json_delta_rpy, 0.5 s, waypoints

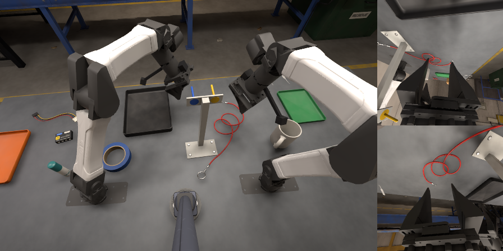R 286 -239 147, 30 16 -94, -54 84 -3, 50. L 402 3 119, -16 -50 -85, 97 -25 -3, 50. Camera -90 -4 632, 55 -3 -84, -6 -100 0

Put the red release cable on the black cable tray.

{"right": {"position": {"x": 9.7, "y": 25.2, "z": -66.5}, "rotation": {"roll": 0.1, "pitch": -0.7, "yaw": -0.8}, "grip": 0.62}, "left": {"position": {"x": -0.7, "y": 7.7, "z": 3.3}, "rotation": {"roll": 0.2, "pitch": 0.2, "yaw": -0.1}}}
